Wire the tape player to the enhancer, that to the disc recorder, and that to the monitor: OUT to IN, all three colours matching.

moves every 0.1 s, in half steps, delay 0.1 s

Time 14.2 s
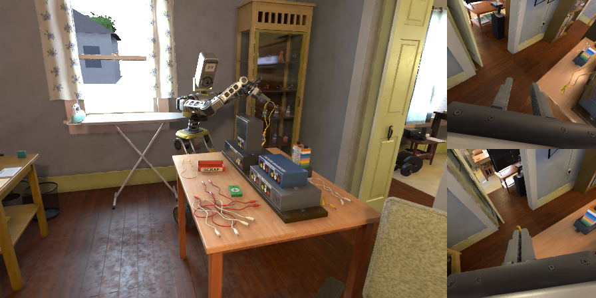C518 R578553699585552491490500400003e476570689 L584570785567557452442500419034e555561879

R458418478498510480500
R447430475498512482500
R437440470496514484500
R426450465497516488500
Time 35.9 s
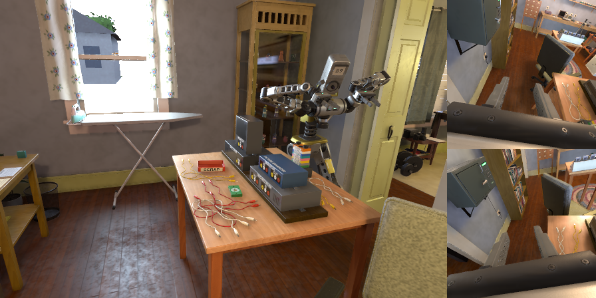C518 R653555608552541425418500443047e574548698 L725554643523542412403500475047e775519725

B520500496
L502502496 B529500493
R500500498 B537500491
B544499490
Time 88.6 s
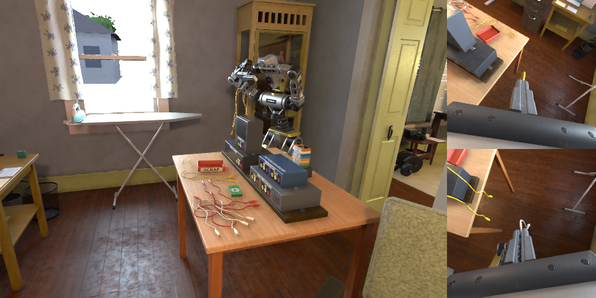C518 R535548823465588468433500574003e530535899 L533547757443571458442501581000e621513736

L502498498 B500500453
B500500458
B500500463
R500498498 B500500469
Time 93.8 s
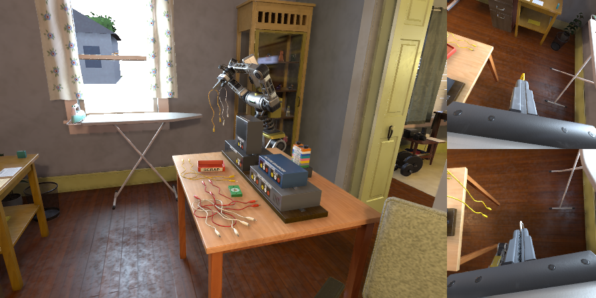C518 R500548829459588477451500587003e512535904 L484547766435571472461501592000e566513726

B503500500
B503500500
B503500500
B503500500
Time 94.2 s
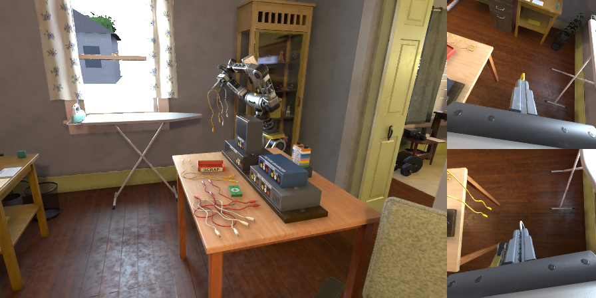C518 R499548829459588477451500587003e511535904 L483547765435571472461501592000e565513725

B503500500
B504500500
B504500499
B504500499
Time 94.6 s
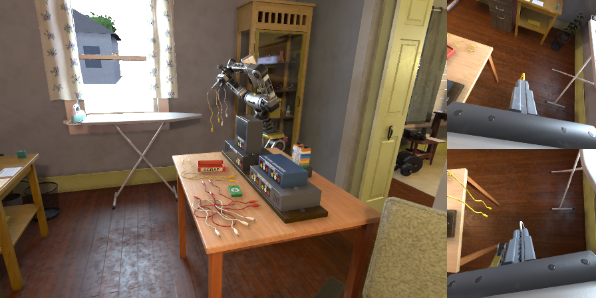C518 R498548828459588477451500587003e509535903 L481547765435571472461501592000e563513725

B505500500
B505500500
B505500500
B505500499
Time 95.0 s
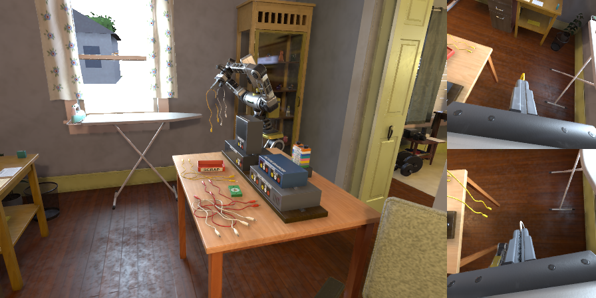C518 R496548828459588477451500587003e508535903 L479547764435571472462501592000e562513724

B505500499
B505500499
B506500500
B506500500
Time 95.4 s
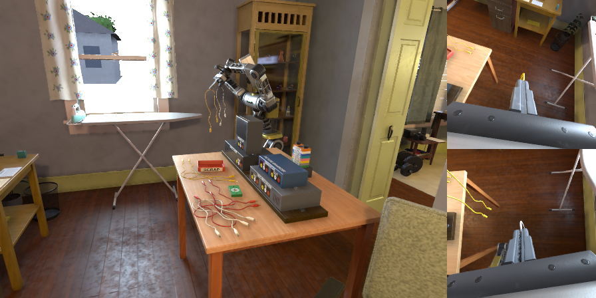C518 R494548827459588477451500587003e506535902 L477547764435571472462501592000e559513724

B506500500
B505500499
B505500499
B505500500
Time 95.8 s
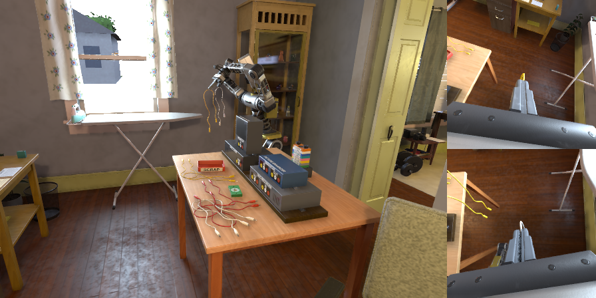C518 R492548827459588477451500587003e504535902 L475547763435571473462501592000e557513723

B506500500
B506500500
B505500499
B505500499
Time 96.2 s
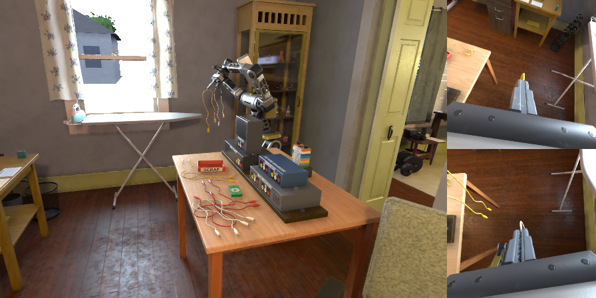C518 R489548826459588477451500587003e502535901 L473547762435571473462501592000e555513722

B505500499
B505500500
B504500500
B504500500
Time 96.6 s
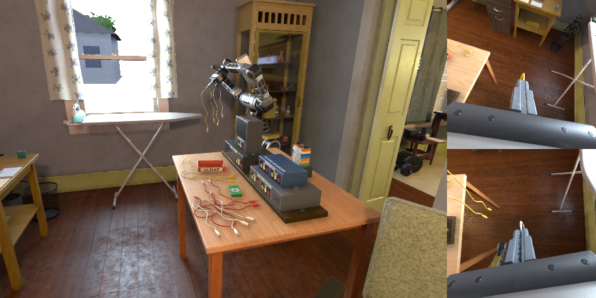C518 R487548825459588477452500587003e500535900 L471547762435571473462501593000e553513721

B504500500
B504500500
B504500499
B503500499
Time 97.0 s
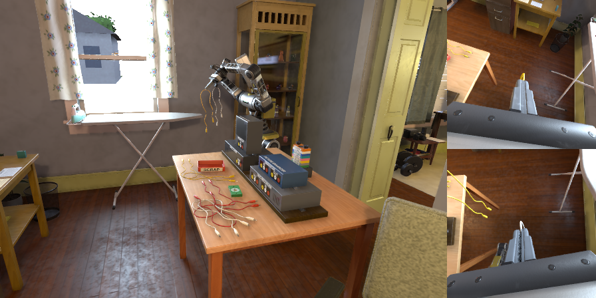C518 R486548825459588477452500588003e498535900 L469547761435571473462501593000e550513721

B503500500
hold
B502500500
B502500500
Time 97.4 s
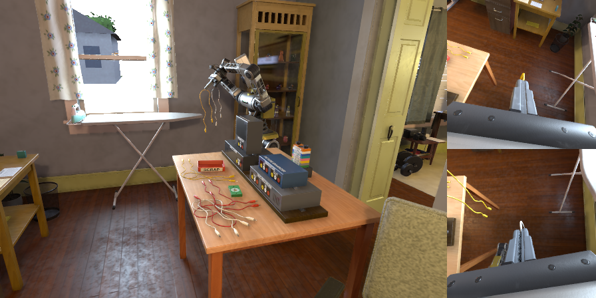C518 R485548825459588477452500588003e497535899 L468547761435571473462501593000e550513720

hold
B501500500
hold
hold
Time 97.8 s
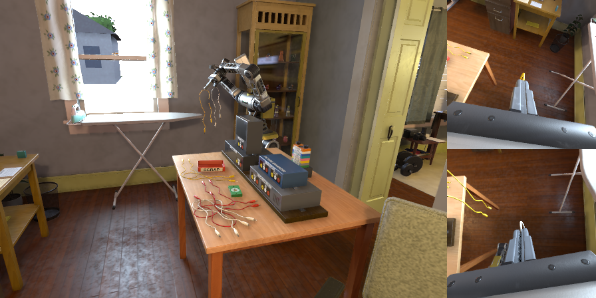C518 R484548824459588477452500588003e497535899 L467547761435571473462501593000e549513720

B506500499
B517500498
B532500497
B545500497
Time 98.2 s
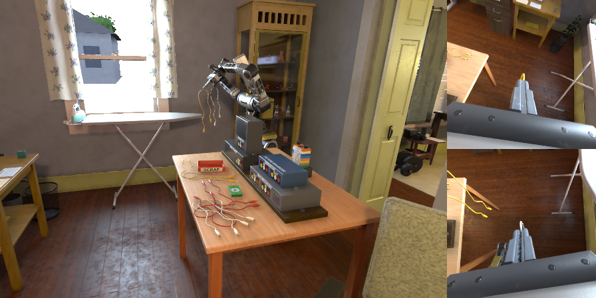C518 R481548823459588477452500588003e494535899 L464547760434570473463501593000e546513719

B554500496
B559500495
B559500495
B555499495
